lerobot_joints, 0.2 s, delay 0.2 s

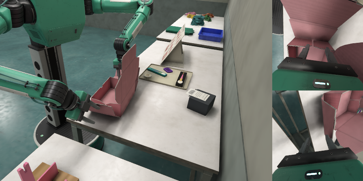R joints 69 58 -86 87 115 -50 2, 647 -286 907, 19 62 -76, -26 78 57, 55. L joints 94 26 -117 108 79 -66 14, 527 86 888, 10 3 -99, 94 33 11, 58. Torso joints 678. Base. Camera 1130 -715 1422, -46 72 -52, 82 57 5
{"right_j1.pos": 69.4, "right_j2.pos": 58.0, "right_j3.pos": -85.8, "right_j4.pos": 87.4, "right_j5.pos": 114.8, "right_j6.pos": -49.6, "right_j7.pos": 2.2, "right_grip.pos": 50, "left_j1.pos": 94.1, "left_j2.pos": 26.1, "left_j3.pos": -117.1, "left_j4.pos": 108.0, "left_j5.pos": 78.6, "left_j6.pos": -65.7, "left_j7.pos": 14.1, "left_grip.pos": 52, "t1.pos": 678.1, "forward.pos": 0.0, "left.pos": 0.0, "turn_left.pos": 0.0}

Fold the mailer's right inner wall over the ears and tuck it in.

{"right_j1.pos": 65.4, "right_j2.pos": 55.4, "right_j3.pos": -85.6, "right_j4.pos": 88.4, "right_j5.pos": 118.3, "right_j6.pos": -45.1, "right_j7.pos": 1.6, "right_grip.pos": 50, "left_j1.pos": 93.1, "left_j2.pos": 25.8, "left_j3.pos": -117.6, "left_j4.pos": 107.4, "left_j5.pos": 78.5, "left_j6.pos": -65.2, "left_j7.pos": 14.0, "left_grip.pos": 53, "t1.pos": 676.7, "forward.pos": -0.1, "left.pos": -0.1, "turn_left.pos": 0.0}
